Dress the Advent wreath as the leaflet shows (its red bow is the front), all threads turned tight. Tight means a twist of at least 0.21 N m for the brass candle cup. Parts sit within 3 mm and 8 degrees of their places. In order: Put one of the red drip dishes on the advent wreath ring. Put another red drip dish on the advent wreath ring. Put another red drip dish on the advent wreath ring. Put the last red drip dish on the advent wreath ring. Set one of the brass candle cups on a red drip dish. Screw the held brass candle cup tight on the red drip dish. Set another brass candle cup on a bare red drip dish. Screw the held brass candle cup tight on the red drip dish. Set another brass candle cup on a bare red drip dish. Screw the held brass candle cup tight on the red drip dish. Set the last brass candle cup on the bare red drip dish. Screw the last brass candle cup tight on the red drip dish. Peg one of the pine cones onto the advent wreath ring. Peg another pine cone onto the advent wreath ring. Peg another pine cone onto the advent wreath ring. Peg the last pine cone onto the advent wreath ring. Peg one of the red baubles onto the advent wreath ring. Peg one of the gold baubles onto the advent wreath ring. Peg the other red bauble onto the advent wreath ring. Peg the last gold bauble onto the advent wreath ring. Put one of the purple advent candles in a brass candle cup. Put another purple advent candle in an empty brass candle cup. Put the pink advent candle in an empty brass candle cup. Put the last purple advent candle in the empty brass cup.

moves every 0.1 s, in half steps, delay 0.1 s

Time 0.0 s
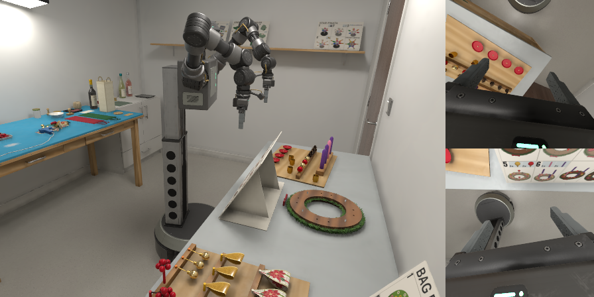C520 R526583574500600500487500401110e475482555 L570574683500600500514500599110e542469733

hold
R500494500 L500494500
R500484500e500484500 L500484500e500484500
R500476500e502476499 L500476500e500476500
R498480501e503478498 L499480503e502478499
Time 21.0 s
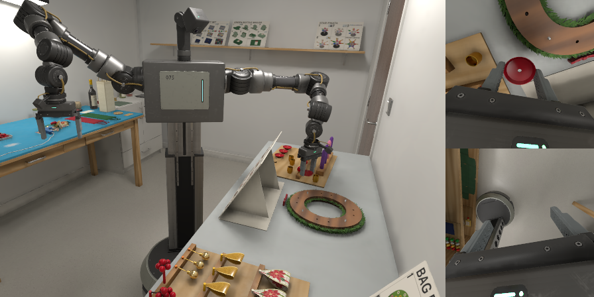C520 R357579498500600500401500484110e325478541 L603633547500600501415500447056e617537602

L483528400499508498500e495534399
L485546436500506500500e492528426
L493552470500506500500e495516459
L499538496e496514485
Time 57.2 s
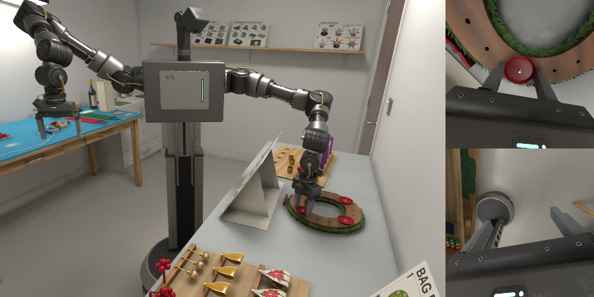C520 R357579498500600500401500484110e325478541 L585648494500600500547500412055e603551545

L500502500500500500512
hold
hold
hold
L501496502
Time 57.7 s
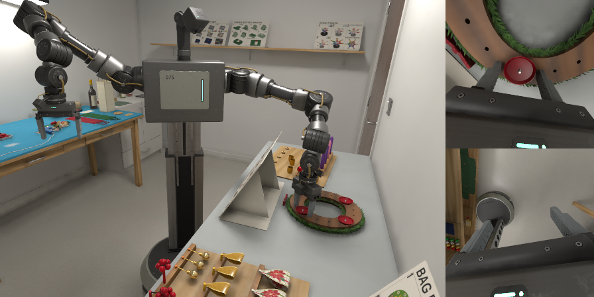C520 R357579498500600500401500484110e325478541 L585648494500600500547500412067e603551545

L504474509500494500500
L512452523500486500500
L526450553500476500500
L539466580500466500500
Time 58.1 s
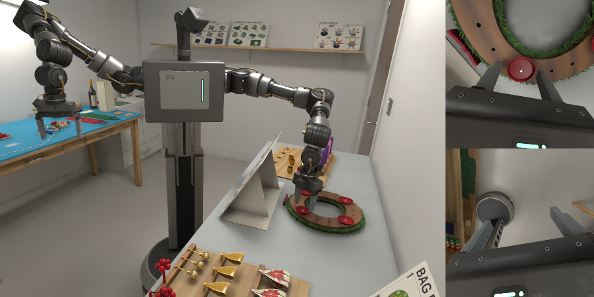C520 R357580497500600500401500484110e325478541 L587642497500600500552500415067e605549547

L547484597500460500500
L548494599500460500477
L550498598500460500500
L549500596501458502500
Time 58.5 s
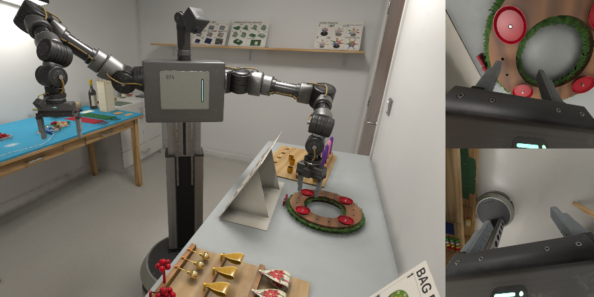C520 R357579498500600500401500484110e325478541 L596638516501600500573499432067e613545566

L547500597501458502500
L547500600500460500500
L549500600500460500500
L549500600500460500500
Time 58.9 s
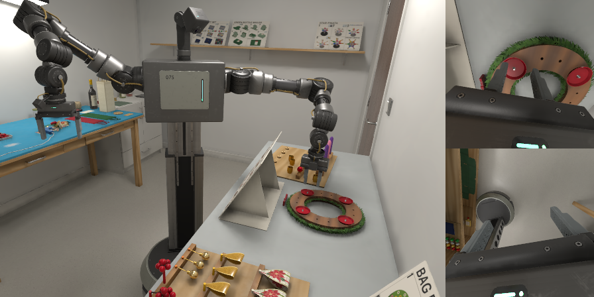C520 R357579497500600500401500484110e325478541 L606638536500600500590500456044e617542586

L550500598501460502500
L547500597500460500500
Re500502500 L549502596500460500500e489478586
L547504594500460500500
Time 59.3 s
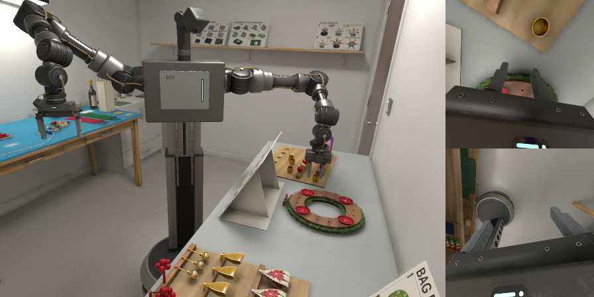C520 R357579497500600500401500484110e325478541 L617639558500600500599500487044e616535609

L539514576500464500500
L527524557500472500500
L513520528500484500500
hold
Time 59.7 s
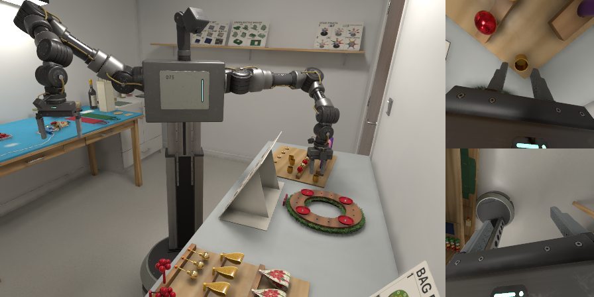C520 R357579498500600500401500484110e324479541 L623642571500600500600500507044e614533617

hold
hold
hold
hold
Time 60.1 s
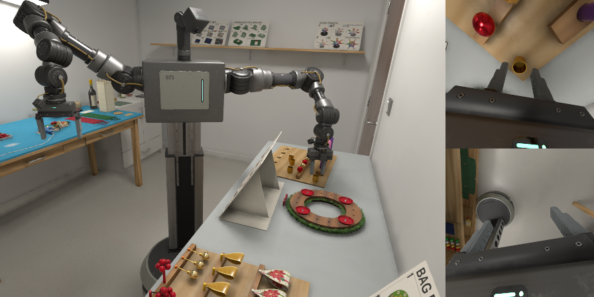C520 R357579498500600500401500484110e324479541 L623642570500600500600500507044e614533617

L500514500
L500528500
L500532500
L500526500
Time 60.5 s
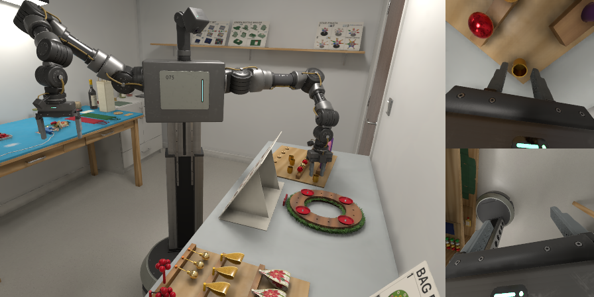C520 R357579498500600500401500484110e324479541 L623646570500600500600500507044e615534615

L500520500
L498516501
hold
L500504500
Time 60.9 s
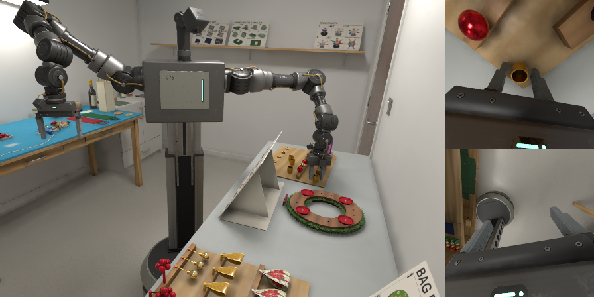C520 R357579498500600500401500484110e324479541 L623650571500600500600500507044e616535612

hold
L500500500500500500460
L500498500500500500460
L500498500500500500460
L500500500500500500460
